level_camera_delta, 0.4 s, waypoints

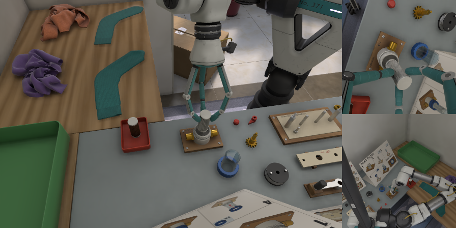R 87 474 354, 3 91 -42, 6 -42 -91, 25, tips 0 -17 198, 17 10 199, -18 10 199. Camera 593, -1 80 61, 100 1 0

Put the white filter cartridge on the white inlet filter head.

R500503500499500500485t500506498i482495494m517495494
